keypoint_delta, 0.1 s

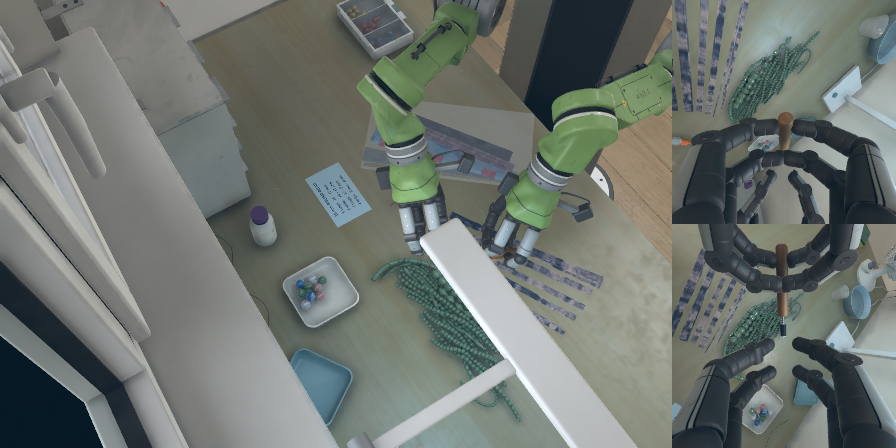R 101 1036 532, 25 84 -48, -15 -45 -88, 19, tips 18 -17 146, 18 17 147, -18 17 147, -18 -17 147. L 196 1044 513, -39 86 -34, -14 -42 -90, 9, tips 18 14 131, 18 -12 131, -18 -6 129, -18 6 129. Camera 1259, -4 88 48, 100 4 0

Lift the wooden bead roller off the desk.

R501501500501503503500498495t500500500i500500500m500500500r500500500 L500500500502504509499496492t500496498i500506497m500504498r500496498
